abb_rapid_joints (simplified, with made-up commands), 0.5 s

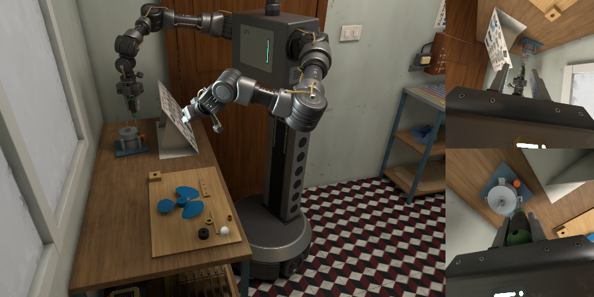R joints 103 32 -121 81 -68 15 95, 595 -325 231, 0 0 -100, -69 72 0, 33. L joints 71 42 -63 102 -63 17 60, 530 114 327, 0 -78 -62, 100 0 0, 40. Torso joints 849. Base. Camera 1039 1063 842, -48 -71 -52, -82 57 -2
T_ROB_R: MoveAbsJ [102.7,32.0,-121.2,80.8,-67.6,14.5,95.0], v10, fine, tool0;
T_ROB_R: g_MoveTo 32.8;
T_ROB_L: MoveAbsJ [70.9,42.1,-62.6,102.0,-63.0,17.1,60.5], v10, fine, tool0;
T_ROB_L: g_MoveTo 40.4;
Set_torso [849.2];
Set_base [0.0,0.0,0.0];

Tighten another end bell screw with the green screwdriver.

T_ROB_R: MoveAbsJ [105.0,31.1,-126.1,81.8,-63.4,16.6,26.6], v40, fine, tool0;
T_ROB_R: g_MoveTo 19.6;
T_ROB_L: MoveAbsJ [71.0,42.1,-62.5,102.1,-63.0,17.1,60.6], v10, fine, tool0;
Set_base [-0.3,0.0,0.0];
